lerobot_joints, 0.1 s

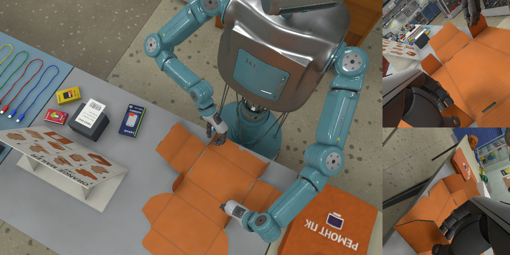R joints 37 37 -65 125 37 -61 -18, 358 -42 911, 34 -3 -94, 8 100 0, 18, tips 15 29 124, 21 62 126, 4 63 126. L joints 67 20 -57 41 94 -78 -81, 564 171 912, -4 0 -100, 0 100 0, 18, tips 15 -30 124, 21 -64 125, 4 -63 125. Torso joints 372. Base. Camera 800 155 2170, -32 -22 -92, -54 84 -1
{"right_j1.pos": 37.3, "right_j2.pos": 36.8, "right_j3.pos": -64.8, "right_j4.pos": 125.2, "right_j5.pos": 36.9, "right_j6.pos": -61.4, "right_j7.pos": -17.5, "right_grip.pos": 19, "right_thumb_x.pos": 15.3, "right_thumb_y.pos": 29.2, "right_thumb_z.pos": 124.1, "right_index_x.pos": 21.3, "right_index_y.pos": 61.6, "right_index_z.pos": 125.8, "right_middle_x.pos": 4.4, "right_middle_y.pos": 62.7, "right_middle_z.pos": 125.6, "left_j1.pos": 66.9, "left_j2.pos": 20.2, "left_j3.pos": -56.9, "left_j4.pos": 40.7, "left_j5.pos": 93.7, "left_j6.pos": -78.4, "left_j7.pos": -80.7, "left_grip.pos": 19, "left_thumb_x.pos": 15.2, "left_thumb_y.pos": -30.0, "left_thumb_z.pos": 124.3, "left_index_x.pos": 20.8, "left_index_y.pos": -63.8, "left_index_z.pos": 125.2, "left_middle_x.pos": 4.0, "left_middle_y.pos": -62.9, "left_middle_z.pos": 125.4, "t1.pos": 372.4, "forward.pos": 0.0, "left.pos": 0.0, "turn_left.pos": 0.0}

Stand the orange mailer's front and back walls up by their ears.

{"right_j1.pos": 37.0, "right_j2.pos": 38.0, "right_j3.pos": -64.6, "right_j4.pos": 125.2, "right_j5.pos": 37.3, "right_j6.pos": -60.3, "right_j7.pos": -18.2, "right_grip.pos": 10, "right_thumb_x.pos": 15.3, "right_thumb_y.pos": 33.1, "right_thumb_z.pos": 125.1, "right_index_x.pos": 21.3, "right_index_y.pos": 55.6, "right_index_z.pos": 125.7, "right_middle_x.pos": 4.4, "right_middle_y.pos": 57.2, "right_middle_z.pos": 125.6, "left_j1.pos": 66.9, "left_j2.pos": 20.1, "left_j3.pos": -57.1, "left_j4.pos": 40.3, "left_j5.pos": 93.4, "left_j6.pos": -78.3, "left_j7.pos": -81.5, "left_grip.pos": 12, "left_thumb_x.pos": 15.2, "left_thumb_y.pos": -33.7, "left_thumb_z.pos": 124.3, "left_index_x.pos": 20.8, "left_index_y.pos": -59.3, "left_index_z.pos": 125.2, "left_middle_x.pos": 4.0, "left_middle_y.pos": -57.9, "left_middle_z.pos": 125.3, "t1.pos": 372.4, "forward.pos": -0.1, "left.pos": 0.0, "turn_left.pos": 0.0}
